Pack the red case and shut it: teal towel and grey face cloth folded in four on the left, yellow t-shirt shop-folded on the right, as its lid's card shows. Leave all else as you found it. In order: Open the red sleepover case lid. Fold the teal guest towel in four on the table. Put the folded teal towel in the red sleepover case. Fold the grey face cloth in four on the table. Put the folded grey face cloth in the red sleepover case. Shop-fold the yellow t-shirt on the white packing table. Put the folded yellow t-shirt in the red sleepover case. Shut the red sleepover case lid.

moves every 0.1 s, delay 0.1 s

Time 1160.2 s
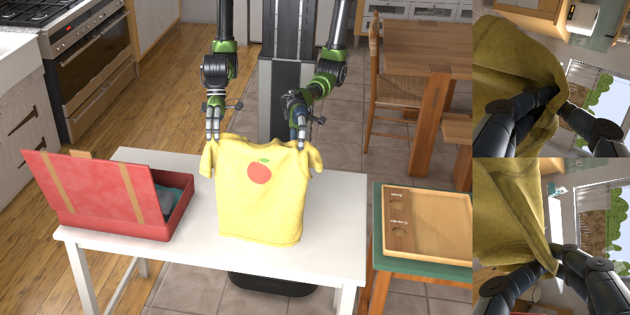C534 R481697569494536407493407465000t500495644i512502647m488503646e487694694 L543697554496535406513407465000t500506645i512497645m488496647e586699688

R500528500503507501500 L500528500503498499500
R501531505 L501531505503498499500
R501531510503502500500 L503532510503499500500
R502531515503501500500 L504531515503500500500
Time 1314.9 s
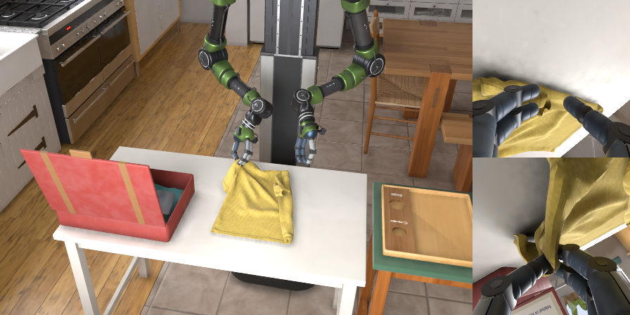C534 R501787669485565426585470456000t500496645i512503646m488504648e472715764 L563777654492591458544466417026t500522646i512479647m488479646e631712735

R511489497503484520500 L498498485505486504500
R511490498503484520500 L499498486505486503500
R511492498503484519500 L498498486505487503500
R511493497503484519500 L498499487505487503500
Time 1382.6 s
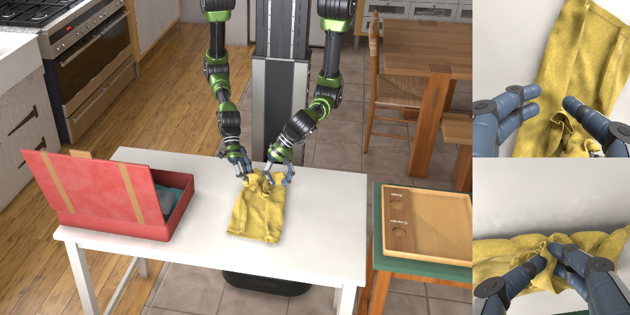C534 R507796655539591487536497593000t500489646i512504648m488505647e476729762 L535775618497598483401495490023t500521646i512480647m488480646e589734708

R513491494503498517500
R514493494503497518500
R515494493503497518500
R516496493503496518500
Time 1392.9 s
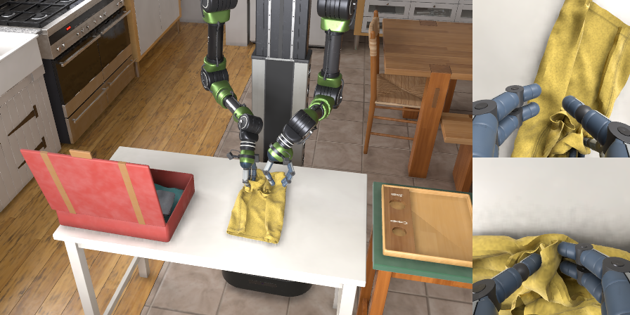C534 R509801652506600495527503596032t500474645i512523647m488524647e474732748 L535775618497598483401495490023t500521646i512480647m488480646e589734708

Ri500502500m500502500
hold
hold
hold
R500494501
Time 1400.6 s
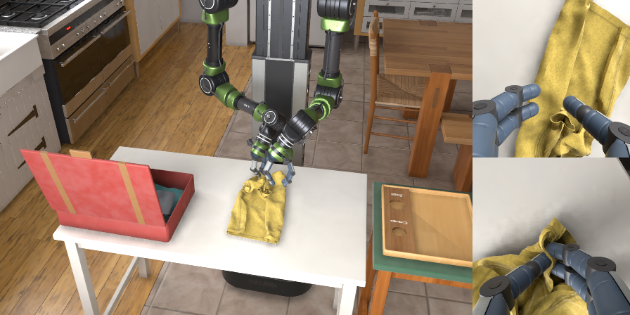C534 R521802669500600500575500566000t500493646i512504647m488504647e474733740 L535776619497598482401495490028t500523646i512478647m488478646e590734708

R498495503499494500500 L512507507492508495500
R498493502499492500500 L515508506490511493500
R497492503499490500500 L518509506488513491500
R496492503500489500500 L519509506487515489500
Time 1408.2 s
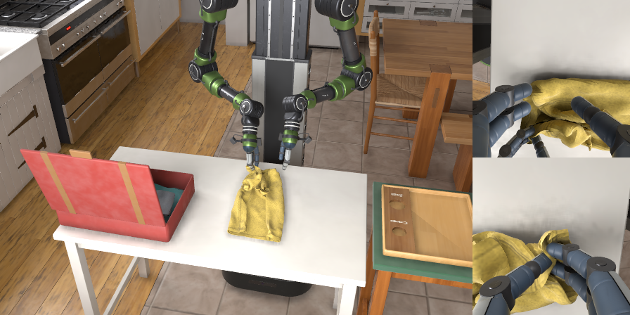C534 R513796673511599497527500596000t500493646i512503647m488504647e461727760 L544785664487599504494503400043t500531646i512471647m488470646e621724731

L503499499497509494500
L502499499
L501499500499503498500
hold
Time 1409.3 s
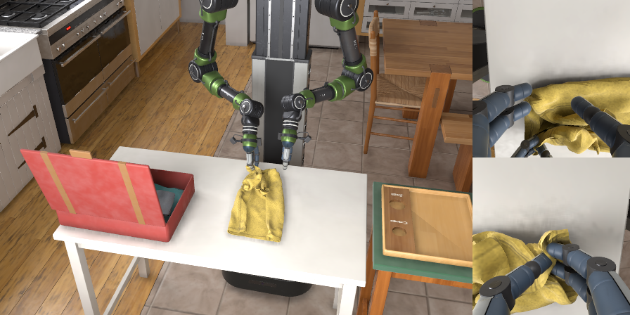C534 R513796673511599497527500596000t500493646i512503647m488504647e461727760 L545784663494600501483500401043t500531646i512471647m488470646e622725730

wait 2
L498500501500500501500
L495502503
L492504506501500502500
L489506508501499503500
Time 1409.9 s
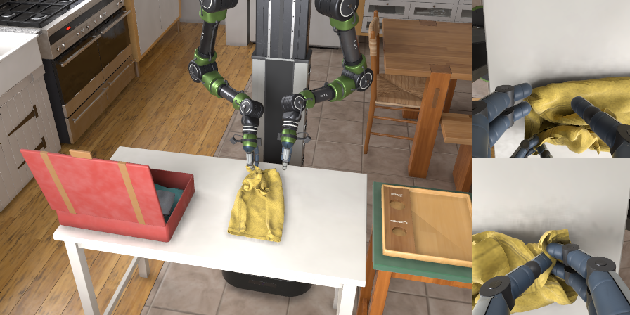C534 R513796673511599497527500596000t500493646i512503647m488504647e461727760 L544785664493600501483500401043t500531646i512471647m488470646e622725729

L487508509501499504500
L486510509501499504500
L486512509501499504500
L486513508501500504500
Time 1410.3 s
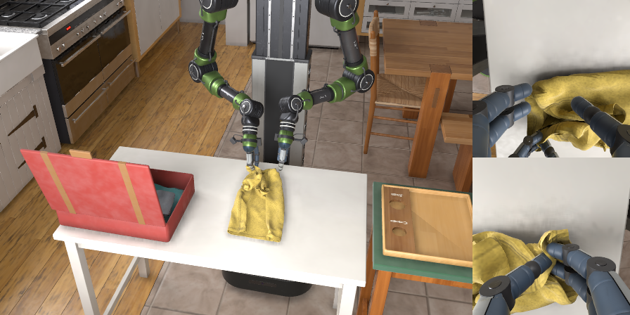C534 R513796673511599497527500596000t500493646i512503647m488504647e461727760 L541787666489599502484501401043t500531646i512471647m488470646e623725727

L487515506501500504500
L488516505501500503500
L490518504
L491518503501500502500
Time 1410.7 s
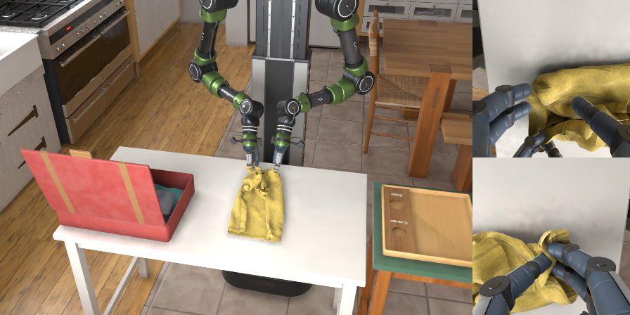C534 R513796673511599497527500596000t500493646i512503647m488504647e461727760 L537792668486599503485501401043t500531646i512471647m488470646e622726725

L493519502
L495518502
L497516501
L499512501
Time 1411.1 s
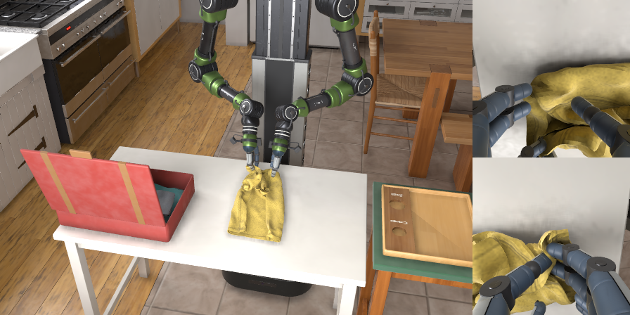C534 R513796673511599497527500596000t500493646i512503647m488504647e461727760 L535797668485599504484502401043t500531646i512471647m488470646e621727723

hold
L500504500
hold
hold
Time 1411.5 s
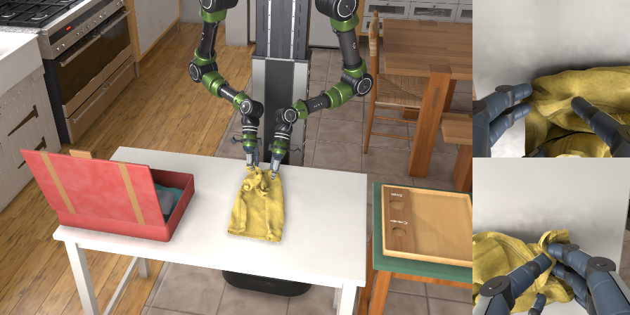C534 R513796673511599497527500596000t500493646i512503647m488504647e461727760 L534800668485599504484502401043t500531646i512471647m488470646e620727723

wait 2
Lt500495500i500506500m500505500
hold
Lt500495500i500506500m500505500
Lt500495500i500506500m500505500
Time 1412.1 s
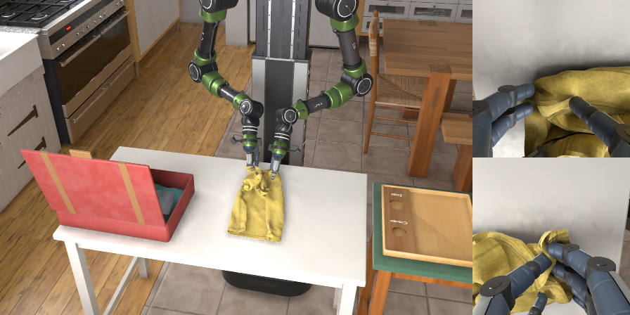C534 R513796673511599497527500596000t500493646i512503647m488504647e461727760 L534800668485599504485502401035t500527646i512475647m488474646e620727723

Lt500495500i500506500m500505500
Lt500495500i500506500m500505500
Lt500495500i500506500m500505500
Lt500495500i500506500m500505500
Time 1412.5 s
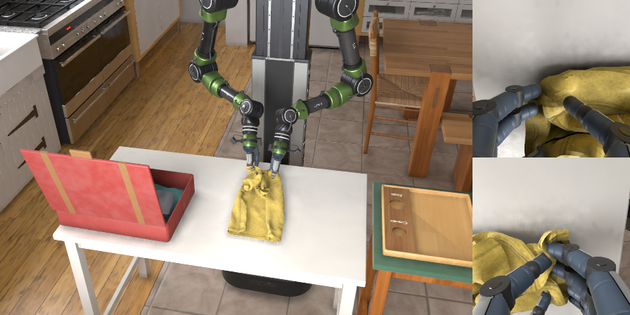C534 R513796673511599497527500596000t500493646i512503647m488504647e461727760 L534800668485599504485502401023t500521646i512482647m488480646e620727723

Lt500495500i500506500m500505500
Lt500495500i500506500m500505500
Lt500495500i500506499m500505500
Lt500494500i500507499m500505500
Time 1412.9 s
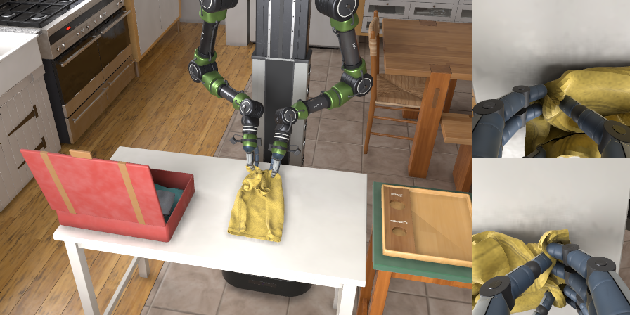C534 R513796673511599497527500596000t500493646i512503647m488504647e461727760 L534800668485599504485502401013t500516646i512487647m488485646e620727723

Lt500494500i500506500m500505500
Lt500494500i500506500m500505500
Lt500493499i500507499m500505500
Lt500493499i500508499m500505500
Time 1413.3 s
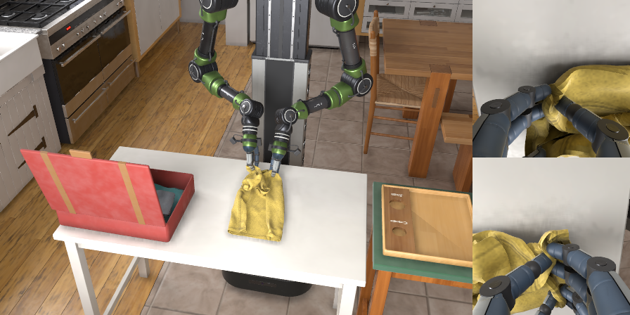C534 R513796673511599497527500596000t500493646i512503647m488504647e461727760 L534800668485599504485502401003t500511646i512492648m488490647e620727723

Lt500497499i500504498m500505500
Lm500506500
Lm500506500
Lt500485493i500514494m500508495
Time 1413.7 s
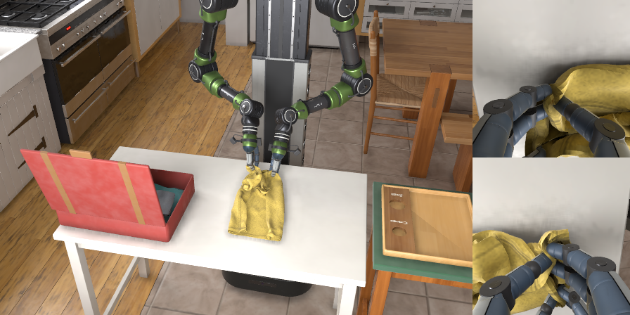C534 R513796673511599497527500596000t500493646i512503647m488504647e461727760 L534800668485599504485502401000t500510647i512492648m488495647e620727723

Lt500474486i500522489m500516490
Lt500467478i500529484m500523485
Lt500468479m500523486
L500501500
hold
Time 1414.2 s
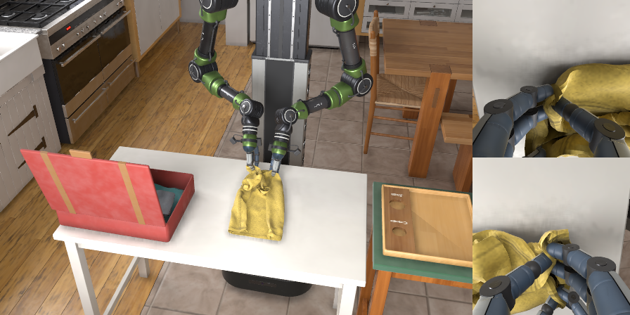C534 R513796673511599497527500596000t500493646i512503647m488504647e461727760 L534800668485599504485502401000t500508646i512494647m488496646e620727723

hold
L500501500
L500501500
hold
L500501499
hold
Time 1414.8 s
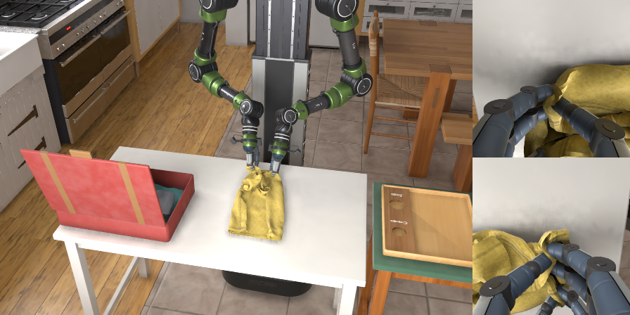C534 R513796673511599497527500596000t500493646i512503647m488504647e461727760 L534801668485599504485502401000t500508646i512494647m488496646e620727723

L500501499499500500500
L500501500
hold
hold
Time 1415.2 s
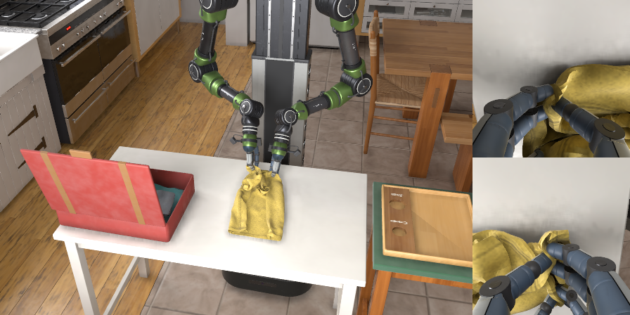C534 R513796673511599497527500596000t500493646i512503647m488504647e461727760 L534801668485599503485501401000t500508646i512494647m488496646e620727723

hold
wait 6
R500499500 L501498500
R500498500 L502496500500500499500
R501497500 L504492499
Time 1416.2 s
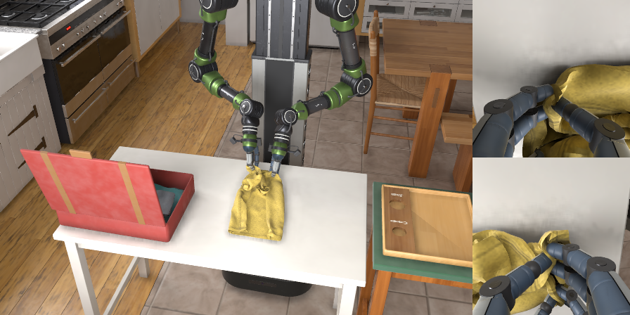C534 R513796673511599497527500596000t500493646i512503647m488504647e461727760 L534801668485599503485501401000t500508646i512494647m488496646e620727723

R501495500500499500500 L506489498500501498500
R502493499 L509485496500502498500
R502490499500498501500 L510482496500503497500
R503488498 L511480495499503497500
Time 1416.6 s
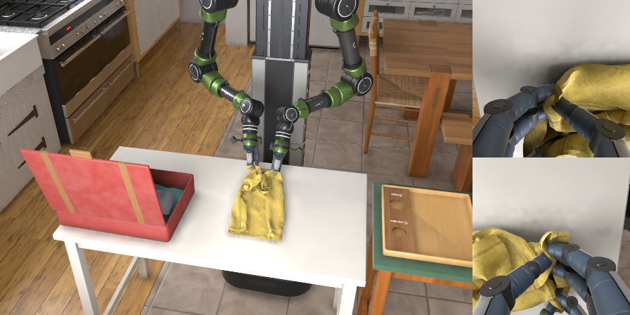C534 R514794673511599497526500596000t500493646i512503647m488504647e461727759 L536798667486599503484501401000t500508646i512494647m488496646e621727724

R503487497 L511479495499503497500
R503486496500499501500 L511479493
R502484495 L510479493499503498500
R502482493500499501500 L509479492499503498500
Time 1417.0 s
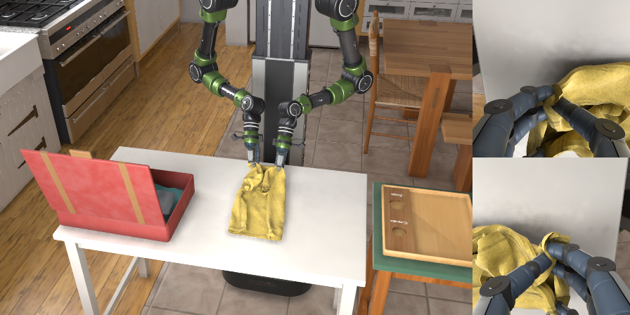C534 R515790671509600497525500597000t500493646i512503647m488504647e462728758 L540791665489599503481501402000t500508646i512494647m488496646e621726727

R502481492 L509479491499503498500
R502480491500499501500 L508479491499503498500
R502480491501499501500 L507479490499503498500
R501480490501498501500 L505478490499503498500
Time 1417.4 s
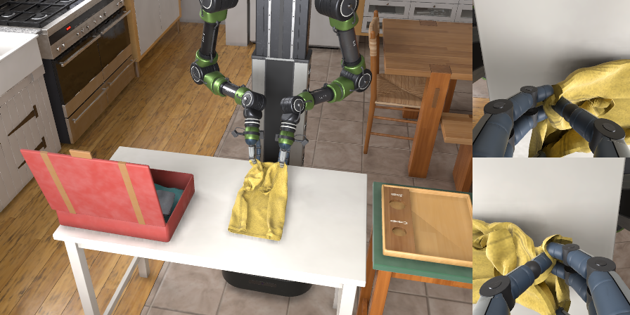C534 R515785669509600498524500597000t500493646i512503647m488504647e463729757 L542785663491600502478500403000t500507646i512494647m488496646e621725729

R501479489500498501500 L504478489
R501479488500498501500 L503479488500502499500
R500480488500498502500 L502480487500502499500
R500481489 L502482488500502499500
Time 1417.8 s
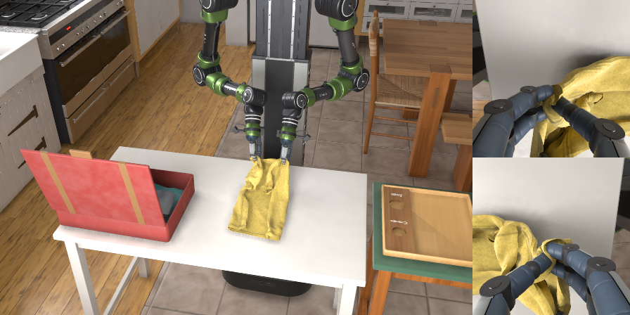C534 R515779666508600498522500597000t500493646i512503647m488504647e466730755 L544779659492600502475500403000t500507645i512494647m488496646e618726731

R500484490500498501500 L501484489499502499500
R500487492 L501487491
R500490494 L500490494
R500493496 L500494496
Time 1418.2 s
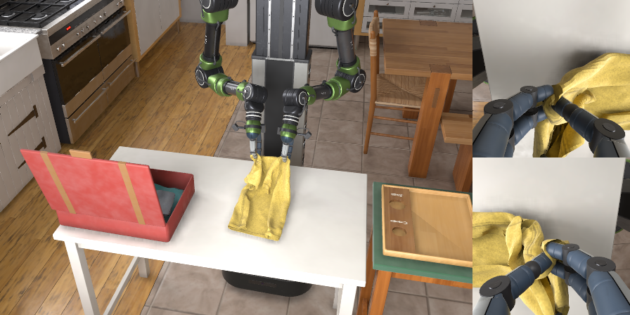C534 R515774663507600498521500598000t500493646i512503647m488504647e468731752 L544774656493600502474500404000t500507645i512494647m488496646e615727731

hold
hold
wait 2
R498497497 L498496497
R497494494 L497493493
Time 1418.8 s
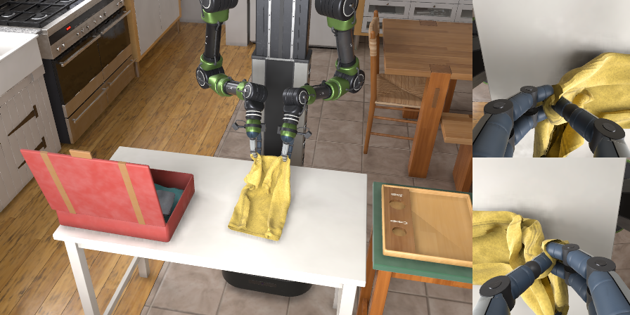C534 R515773662507600498520500598000t500493646i512503647m488504647e469731751 L544773655493600502473500404000t500507645i512494647m488496646e614727730

R496491489500501500500 L496490488500499500500
R495489486 L495488485
R494487483500502501500 L494487483500498500500
R494486483500502501500 L494486482
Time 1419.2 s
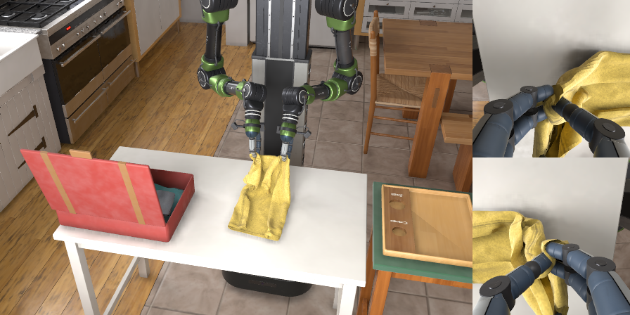C534 R514770659507600498521500598000t500493646i512503647m488504647e472732749 L543770651493600502474500403000t500507645i512494647m488496646e610729728

R494487485 L495487484
R495489487500502500500 L496488486500499500500
R497492492 L497492491
L498495495
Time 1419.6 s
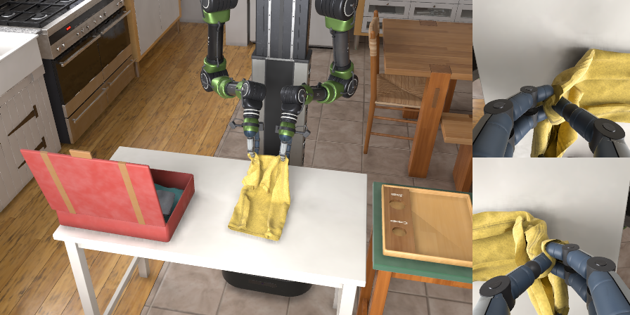C534 R513767654506600499523500597000t500493646i512503647m488504647e474732746 L541767647493600502475500403000t500507645i512494647m488496646e606730725

hold
hold
hold
hold
hold
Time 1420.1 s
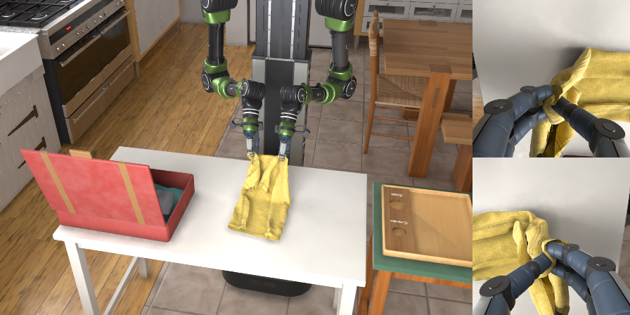C534 R512766653506600498524500597000t500493646i512503647m488504647e475733745 L541766645493600502476500403000t500507645i512494647m488496646e605731724

hold
B507501500
B520503499
B535506499
R499502495 B544508499
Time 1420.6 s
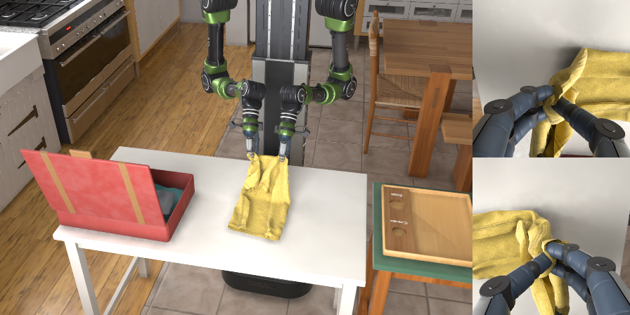C534 R512765650506600498524501597000t500493646i512503647m488504647e475733742 L540765642493600501476499403000t500507645i512494647m488496646e604731721

B546508499
B540506499
B527504499
hold
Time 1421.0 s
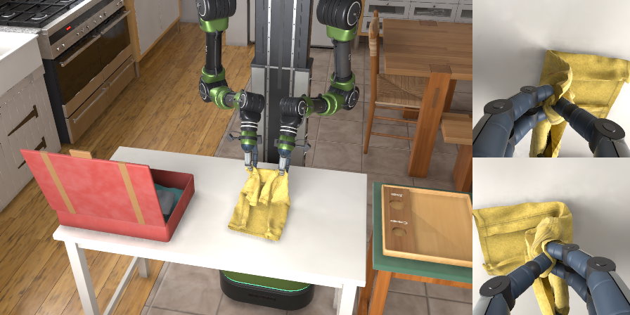C534 R510767629506600499524499597000t500493646i512503647m488504647e474733724 L539766621493600502476501403000t500507645i512494647m488496646e603731703

hold
hold
hold
hold
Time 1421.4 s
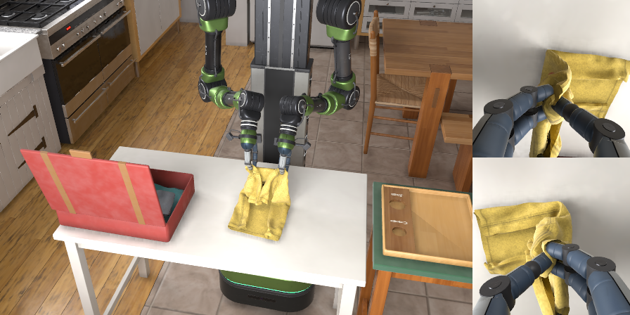C534 R510765631506600498524501597000t500493646i512503647m488504647e473733722 L539765623493600501475499403000t500507645i512494647m488496646e603731700

hold
hold
hold
hold
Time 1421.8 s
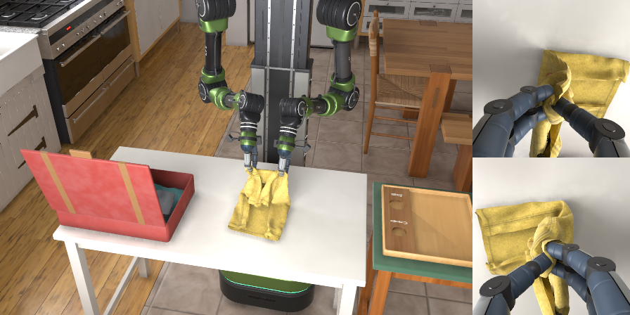C534 R510766629506600499524500597000t500493646i512503647m488504647e473733722 L538766621493600502476500403000t500507645i512494647m488496646e603731700

hold
hold
hold
hold
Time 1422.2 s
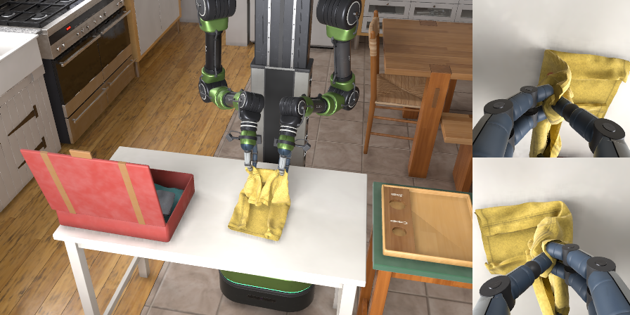C534 R510766630506600498524500597000t500493646i512503647m488504647e473733722 L538766622493600502476500403000t500507645i512494647m488496646e603731700

hold
hold
hold
R500500499 L500500499
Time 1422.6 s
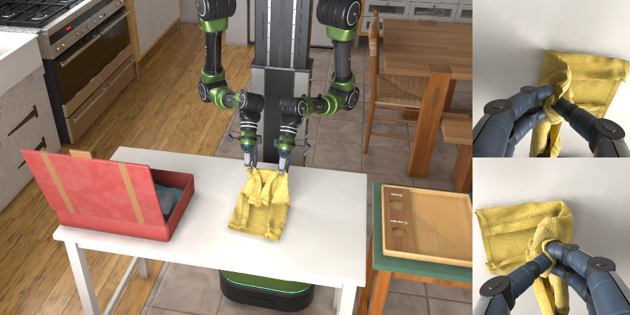C534 R510766629506600498524500597000t500493646i512503647m488504647e473733722 L538766622493600502476500403000t500507645i512494647m488496646e603731700

R499502496 L499502496
R498503492 L498504492
R497505488 L497505488500499500500
R496507484 L497507484
